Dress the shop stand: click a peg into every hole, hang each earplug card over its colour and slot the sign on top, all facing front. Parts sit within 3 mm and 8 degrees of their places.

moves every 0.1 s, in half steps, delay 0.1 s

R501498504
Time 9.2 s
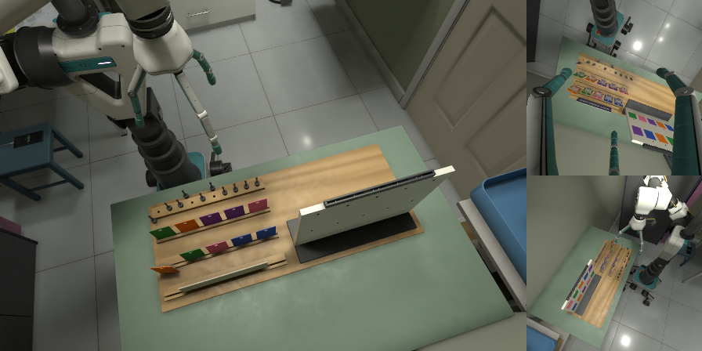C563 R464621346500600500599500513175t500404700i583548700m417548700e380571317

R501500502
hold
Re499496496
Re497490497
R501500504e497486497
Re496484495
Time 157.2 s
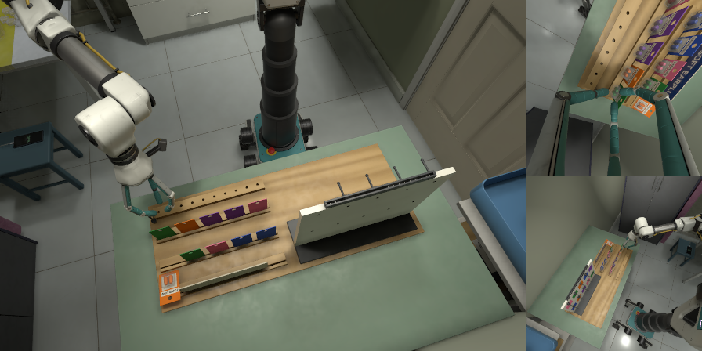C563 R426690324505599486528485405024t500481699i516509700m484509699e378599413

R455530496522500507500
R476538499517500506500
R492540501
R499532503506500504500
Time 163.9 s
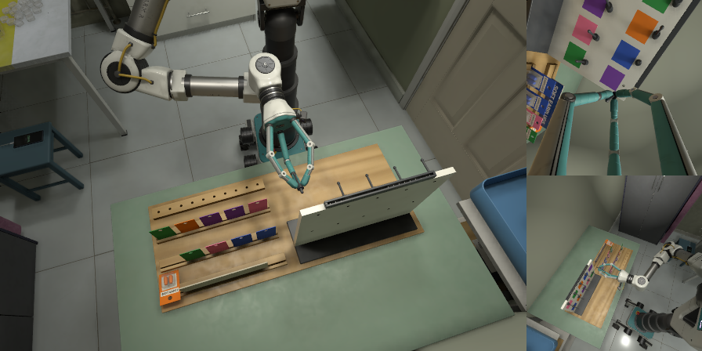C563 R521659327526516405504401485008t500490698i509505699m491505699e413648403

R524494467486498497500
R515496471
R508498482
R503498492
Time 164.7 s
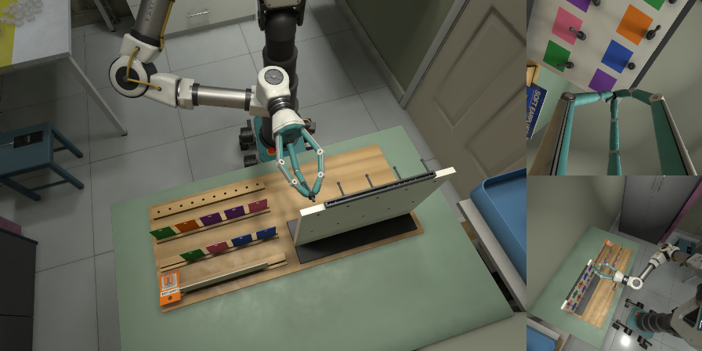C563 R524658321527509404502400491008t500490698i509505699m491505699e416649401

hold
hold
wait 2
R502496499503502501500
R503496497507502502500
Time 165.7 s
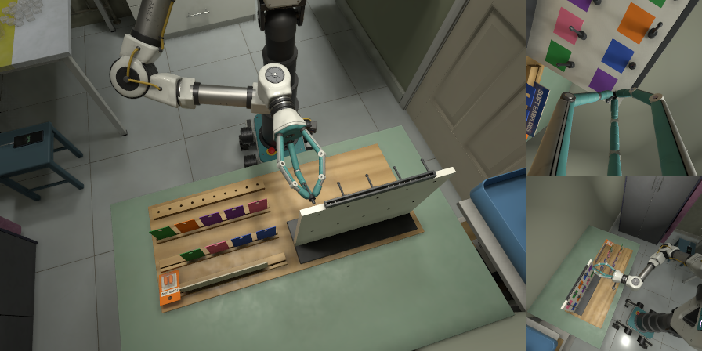C563 R524657319526517405504401484008t500490698i509505699m491506699e417648399

R505496492508500503500
R505496492
R505498492
R505498492
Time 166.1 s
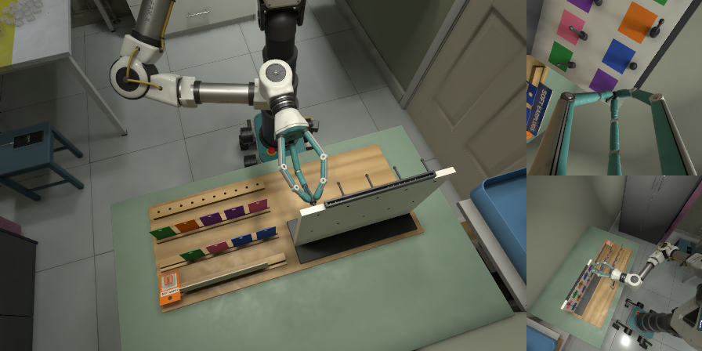C563 R524658317525522406506402479008t500490698i509505699m491506699e418647398

R505498492e497492493
R504498494
hold
R503498497
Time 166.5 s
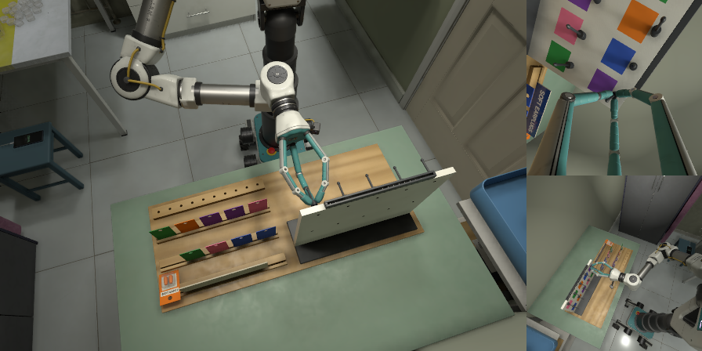C563 R525658316525522406506402479007t500490698i509505699m491505699e419647397

hold
hold
hold
R502494495507502502500
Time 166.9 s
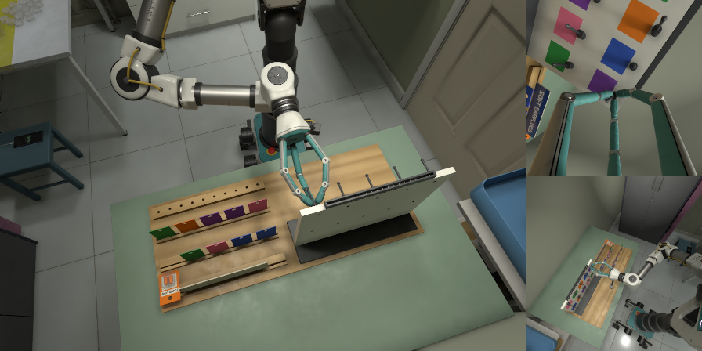C563 R525658316525522406506402479007t500490698i509505699m491505699e419647397

R505492490512502504500
R506490487t500505499i484495494
R508494486
hold
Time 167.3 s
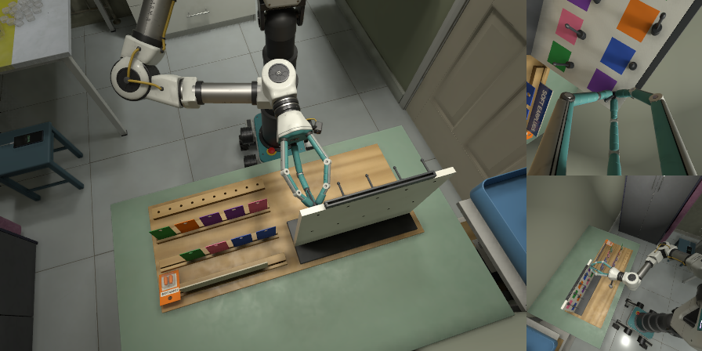C563 R525657315524527407507404474007t500489698i509505699m491505699e420646395

hold
R503498497500500500500
hold
R501498502
hold
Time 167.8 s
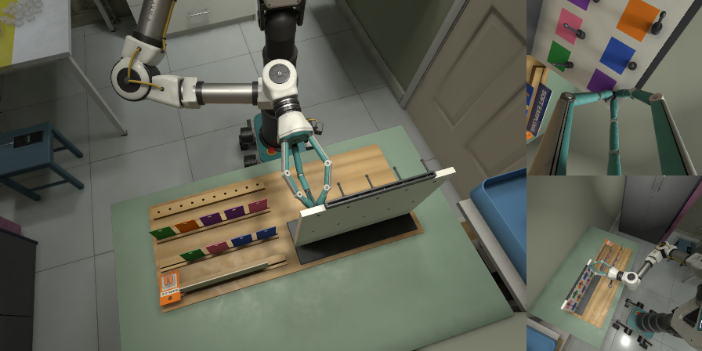C563 R526657314524528407507404473007t500489698i509505699m491505699e420646395

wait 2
R502498499
R504498494
R505498490
R505498490
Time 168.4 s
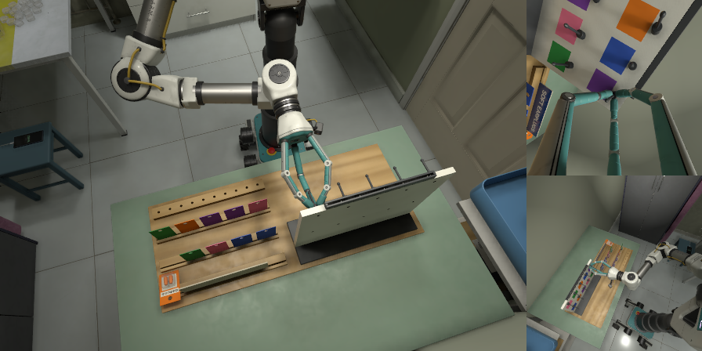C563 R526657314524528407507404473007t500489698i509505699m491505699e421646395

hold
R502498495
R501498497
R502498499
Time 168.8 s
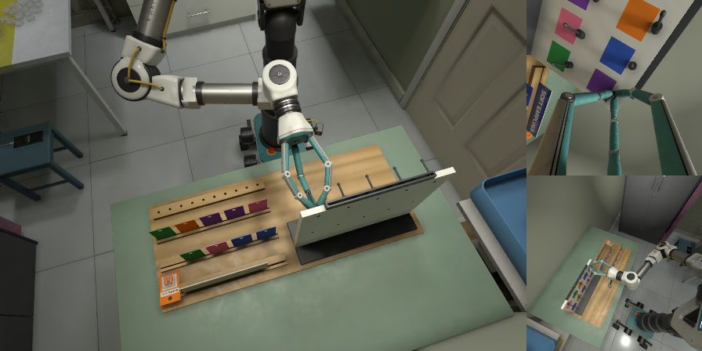C563 R526657314524528407507404473007t500489698i509505699m491505699e421646394

hold
R503498501
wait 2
Rt500503499i492497497m508498497
Rt500499500i500500501m501500500
Ri501501500m499500500
Rt500498500i501501500m499501500
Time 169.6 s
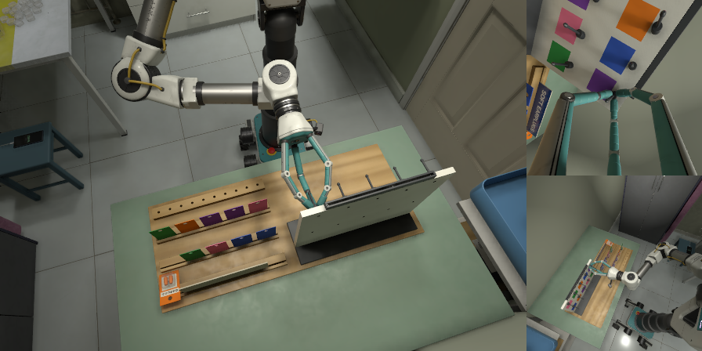C563 R526657314524528407507404473011t500488698i510505699m489505699e421646395

Rt500498500i501501499m499501500
Rt500497501i502501500m498502500
Rt500496500i503502500m497502500
Rt500496500
Rt500498500
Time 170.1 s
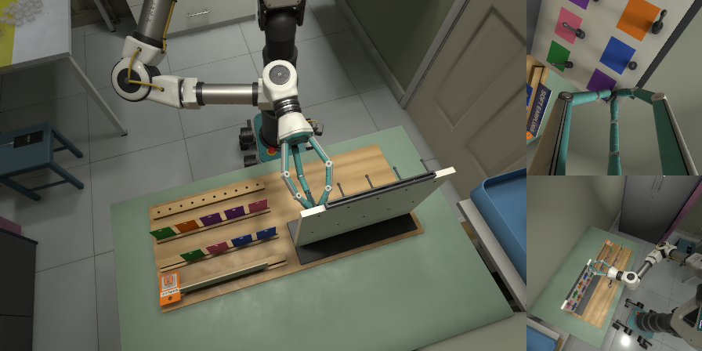C563 R526657313524527407507404473017t500484698i512507699m487507699e421646395

Rt500501500
hold
Ri501501500
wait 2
R501500502497500499500
R501500502495500498500
R501502502489498498500
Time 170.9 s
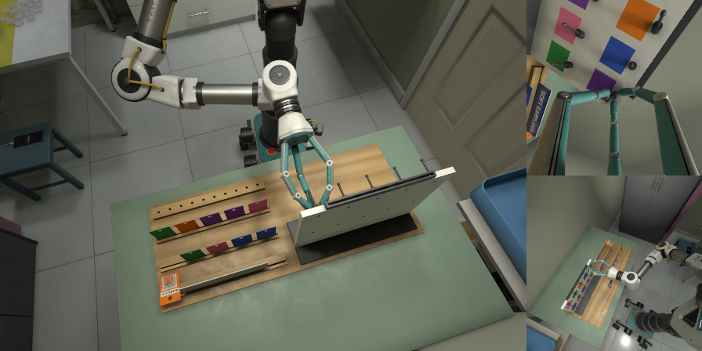C563 R526657313524526407506404475019t500484698i514508699m486508699e420646395

R501504502483498496500
R499508503476498494500e484506519
R499508503471496492500e484508521
R499508503471496492500i501501500m499501500e488506518
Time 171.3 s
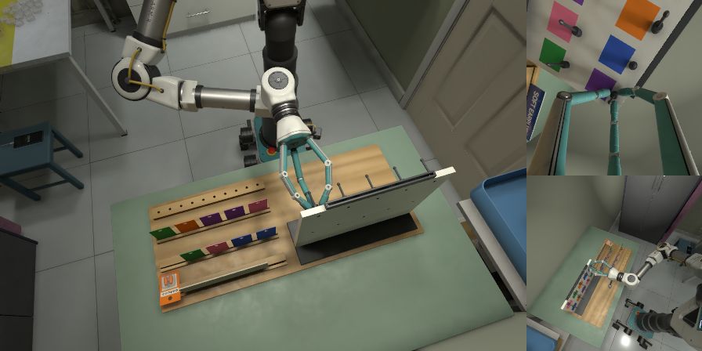C563 R525658313526514404504401486019t500484698i514508699m486508699e419647398

R500508504474496493500t500498500m498501500
R501504504481496495500t500498501i502501500
R501504504488498496500t500498501
hold
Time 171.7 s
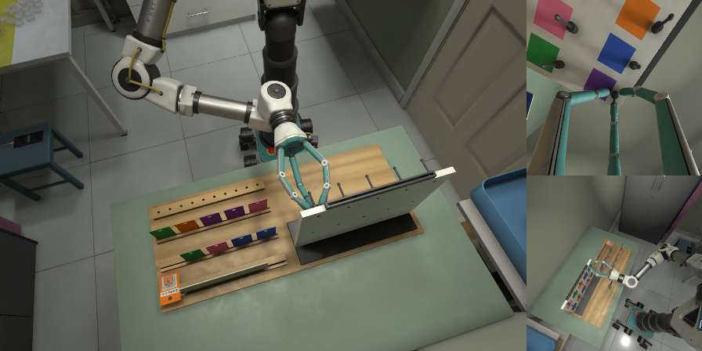C563 R525658313528501404500400499023t500482699i516509699m484509699e418649400

R503500503
R503498503498500501500
hold
hold
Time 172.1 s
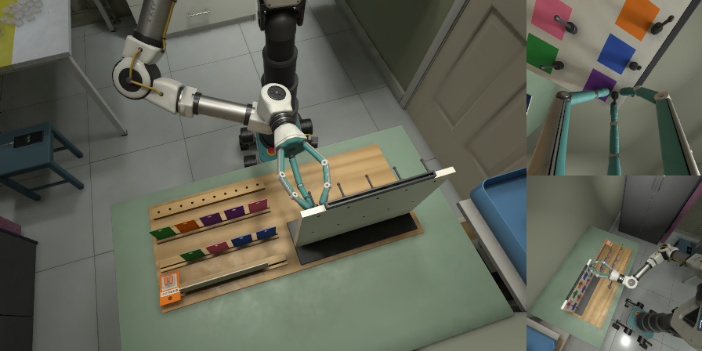C563 R525658313528500404500400500024t500482699i516509699m484509699e418649400

hold
Rt500505500i497498500m504498500
hold
Rt500505500i497498500
Rt500505500i497498500m504498500
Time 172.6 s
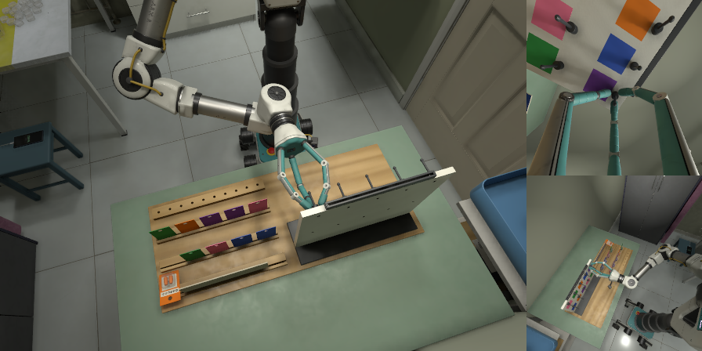C563 R525658313528500404500400500015t500487699i513507699m488507699e418649400

Ri497498500
Rt500501500i501501500m504498500
Rt500503499i496498499m504498499
Rt500507497i491495496m508495496
Rt500508497i489494496m509495496
hold
Ri491495497
hold
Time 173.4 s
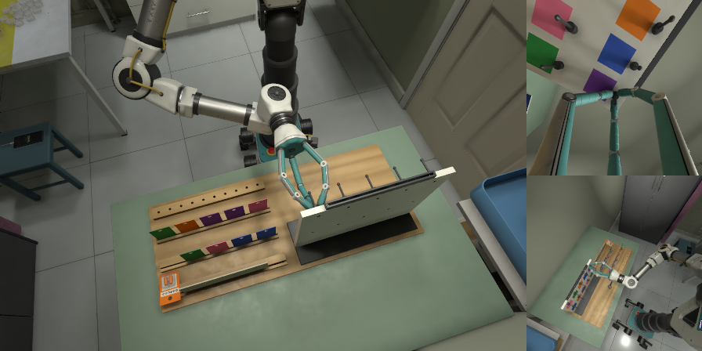C563 R525658313528500404500400500010t500490699i512506699m490506699e418649400

Ri490494497
Rm509495496
Ri490494496m510495496
Rt500508497i489494496m510494496
hold
Rm511494496
R503496501
R503496497i488494495
R504496494t500508497m512494495
R504496494
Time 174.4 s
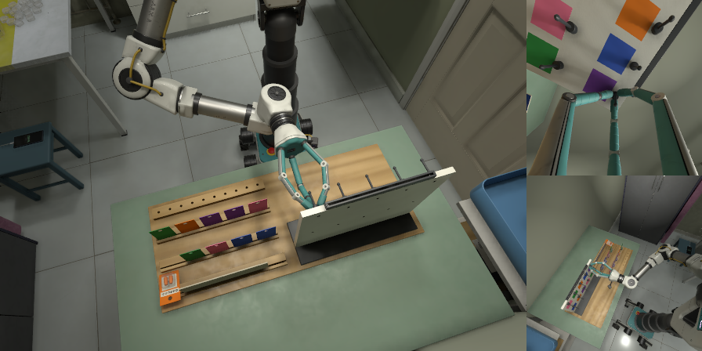C563 R525658313528500404500400500010t500490699i512506699m490506699e418649400

Rt500509497i487493495m513493495
hold
R502498499
hold
R503498501
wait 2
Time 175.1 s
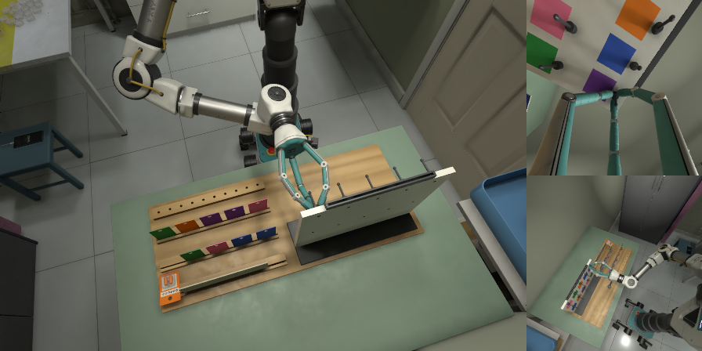C563 R526658313528500404500400500011t500490699i512507699m490506699e419649400

Rt500505499i493497498m507497498
Rt500499500i500500501m501500500
Ri501500500m499500500
Rt500498500i501501500m499501500
Rt500498500i502501500m498501500
Rt500497500i502501500
Rt500497500i502501500m498502500
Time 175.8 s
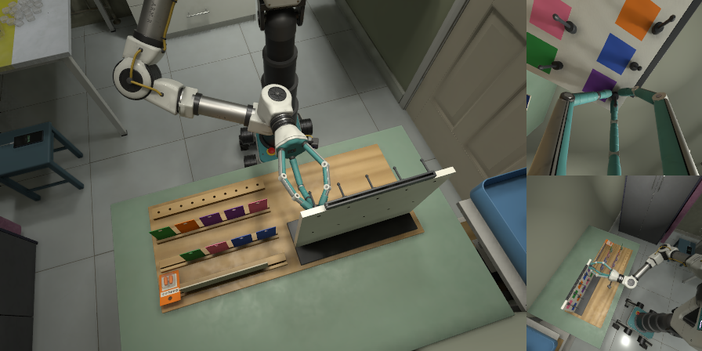C563 R526658313528500404500400500016t500487699i514508699m487507699e419649400

Rt500496500m497502500
hold
Rt500497500
Ri501501500
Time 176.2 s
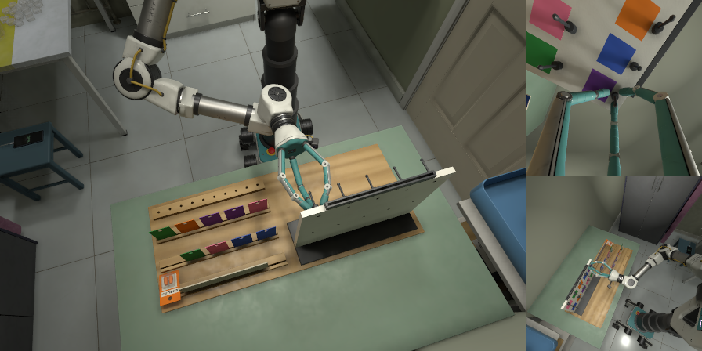C563 R526658313528500404500400500023t500482699i516509699m485509699e419649400

Rm499500500
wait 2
R498496511
R494496524
R489496545
R485498561503500501500e473500523
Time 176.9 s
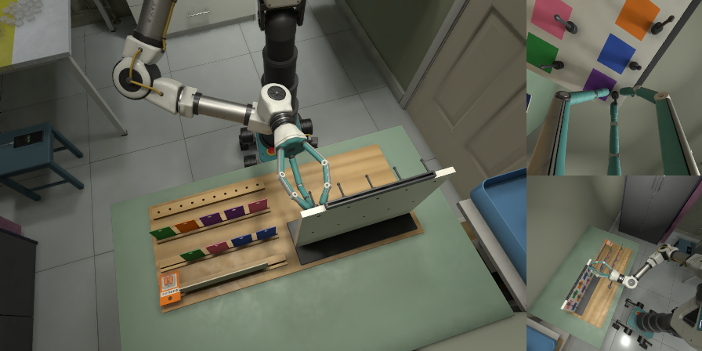C563 R525658315528500404500400500024t500482699i516509699m484509699e417650401

R482502569508500503500e467496526
R476508567514500503500e463494525
R468524557519500505500e459490528
R458544548524500508500e452486531
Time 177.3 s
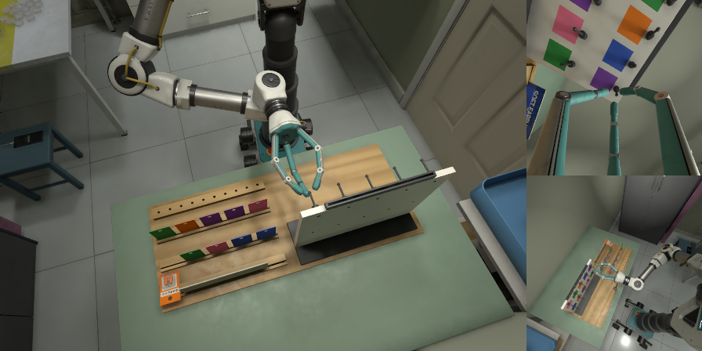C563 R521659325528506404501400495024t500482699i516509699m484509699e412649406

R445566547530500510500e443478537
R435580549534500510500e439472541
R430590553537500512500e435468542
R428592553538500511500e437464541
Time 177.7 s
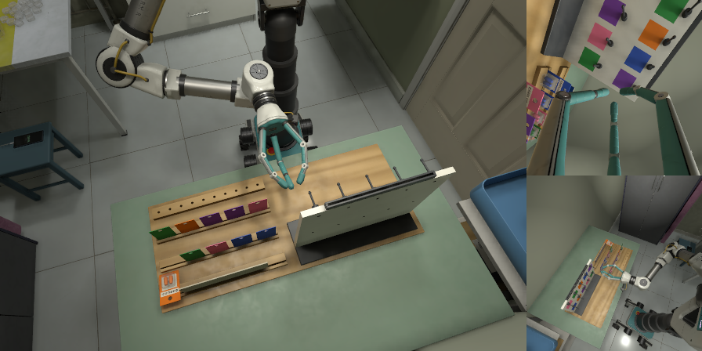C563 R512672333528524407507403477024t500482699i516509699m484509699e402645412

R426594554540502510500e440460538
R426594554540502510500e443456535
R429592551538502511500
R434586547537500512500
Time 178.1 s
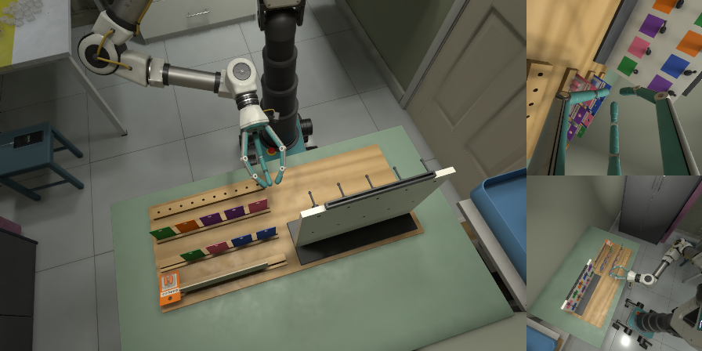C563 R499690342525546415512411456024t500482699i516509699m484509699e393639418

R445574540531500509500
R456558530527500509500
R475544512520500507500
R488530492517500506500
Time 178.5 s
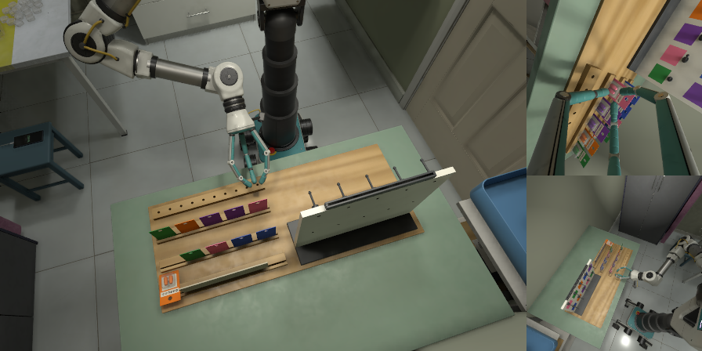C563 R489703349522562424517421441024t500482699i516509699m484509699e389635421

R502520478
R508512476507500502500
R507506484
hold
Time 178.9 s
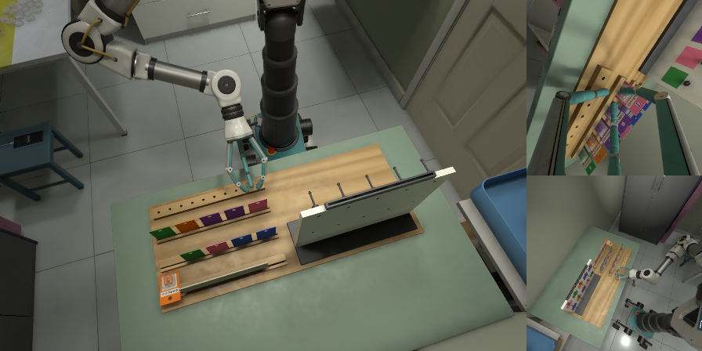C563 R489708346521567428518425436024t500482699i516509699m484509699e390635418

R502498499
hold
hold
Rt500502501i504503500m496503500
hold
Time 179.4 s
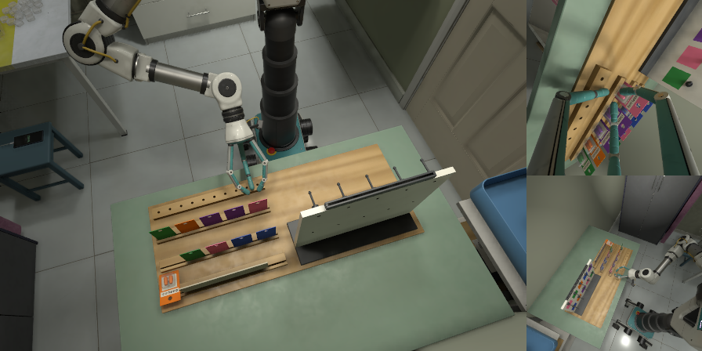C563 R489708346521567429518426436025t500482699i517510699m483510699e390635418

Rt500502501i505503500m496503500
Rt500503500i505503500m495503500
Rt500504500i505503500m495503500
Rt500504500i505503500m495503500
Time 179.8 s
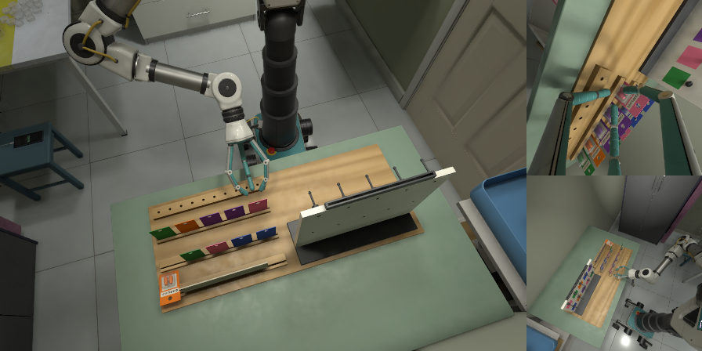C563 R489708346521567429518426436033t500486700i524514699m477514699e390635418

Rt500504500i505503500m495503500
Rt500504500i506503500m495503500
Ri504502500m496502500
hold
